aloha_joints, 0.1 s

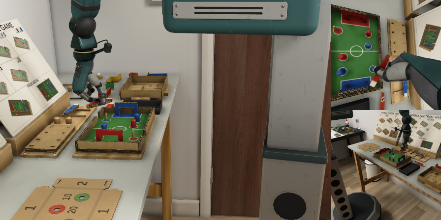R joints 26 68 91 17 -81, 479 -235 83, -30 -52 -80, 48 65 -59, 0, tips 52 52 113, 20 45 119, 5 40 64. Torso joints 844. Base. Camera -63 850 463, 27 -90 -33, -96 -28 -2
[0.447, 1.191, 1.596, 0.300, -1.419, 0.00, 0.052, 0.052, 0.113, 0.020, 0.045, 0.119, 0.005, 0.040, 0.064, 0.844, 0.000, 0.000, 0.000]

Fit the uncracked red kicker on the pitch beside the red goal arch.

[0.450, 1.145, 1.753, 0.209, -1.178, 0.00, 0.049, 0.051, 0.114, 0.021, 0.046, 0.120, 0.005, 0.040, 0.064, 0.844, 0.000, 0.000, 0.000]
